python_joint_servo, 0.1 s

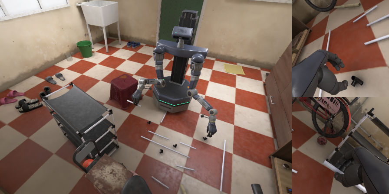R joints -34 33 46 95 -9 -67 -19, 604 -194 365, 25 0 -97, 97 0 25, 7, tips 15 35 124, 23 58 125, 6 57 125, -10 43 56, -22 42 51. L joints 36 20 25 62 18 -51 -47, 419 540 118, 0 0 -100, -92 -39 0, 34, tips 15 -22 124, 24 -71 126, 7 -71 125, -10 -40 66, -21 -39 59. Torso joints 26. Base. Camera 1480 359 1392, -66 -34 -67, -47 88 1
right.servo_j([-0.586, 0.574, 0.800, 1.654, -0.162, -1.173, -0.327])
right.gripper.move(0.007)
right.move_thumb(0.015, 0.035, 0.124)
right.move_index(0.023, 0.058, 0.125)
right.move_middle(0.006, 0.057, 0.125)
right.move_ring(-0.010, 0.043, 0.056)
right.move_little(-0.022, 0.042, 0.051)
left.servo_j([0.630, 0.344, 0.435, 1.082, 0.319, -0.894, -0.814])
left.gripper.move(0.034)
left.move_thumb(0.015, -0.022, 0.124)
left.move_index(0.024, -0.071, 0.126)
left.move_middle(0.007, -0.071, 0.125)
left.move_ring(-0.010, -0.040, 0.066)
left.move_little(-0.021, -0.039, 0.059)
torso.move(0.026)
base.move(0.000, 0.000, 0.000)

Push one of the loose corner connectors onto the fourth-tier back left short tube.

right.gripper.move(0.000)
right.move_thumb(0.015, 0.049, 0.119)
right.move_index(0.022, 0.052, 0.123)
right.move_middle(0.006, 0.048, 0.122)
right.move_ring(-0.011, 0.043, 0.056)
left.servo_j([0.634, 0.347, 0.436, 1.045, 0.330, -0.865, -0.833])
